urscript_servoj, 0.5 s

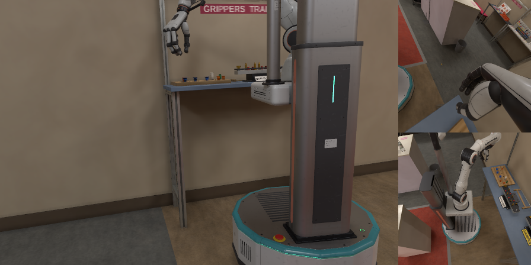R joints -52 21 80 -1 89 -110, 348 500 1037, 12 -16 -98, -63 75 -20, 32, tips 21 40 176, 34 93 177, 9 93 178, -14 58 94, -30 55 85. Torso joints 456. Base. Camera -1201 555 934, 97 -8 -21, -9 -100 -5
servoj([-0.9055, 0.3740, 1.3916, -0.0102, 1.5580, -1.9180])
rq_move(195)
set_thumb([0.021, 0.040, 0.176])
set_index([0.034, 0.093, 0.177])
set_middle([0.009, 0.093, 0.178])
set_ring([-0.014, 0.058, 0.094])
set_little([-0.030, 0.055, 0.085])
set_torso([0.456])
set_base([0.000, 0.000, 0.0000])

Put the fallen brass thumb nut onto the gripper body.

servoj([-0.9072, 0.3767, 1.3889, -0.0108, 1.5574, -1.9160])
rq_move(194)
set_base([-0.007, 0.038, 0.1189])
